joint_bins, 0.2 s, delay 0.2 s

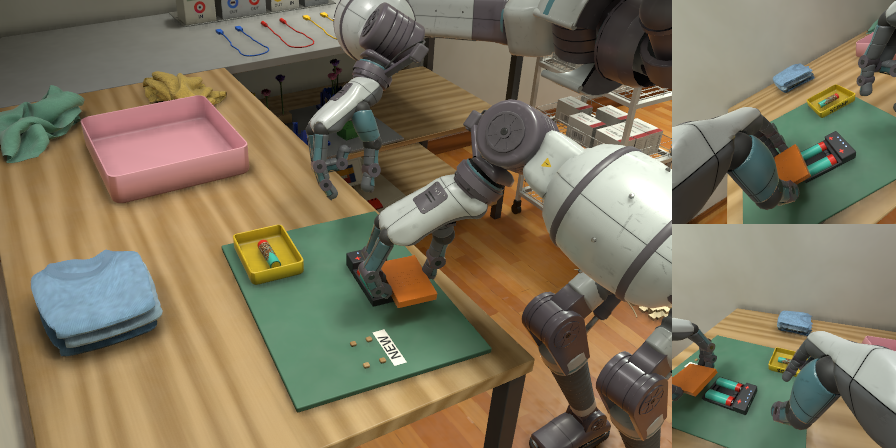R joints 107 68 -63 138 -122 72 -92, 629 -164 112, 7 41 -91, 99 -17 0, 23, tips 21 28 153, 22 88 155, 9 54 92. L joints 110 45 -69 129 54 -84 72, 653 35 73, -3 -15 -99, -98 18 0, 51, tips 22 -20 153, 29 -91 155, 7 -92 155. Torso joints 268. Base. Camera 1112 671 667, -40 -73 -55, -87 49 -1

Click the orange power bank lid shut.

128 128 128 128 128 128 128 50 128 128 128 128 128 128 128 128 128 130 122 125 126 124 120 130 78 128 128 128 128 128 128 128 128 128 128 128 128 128
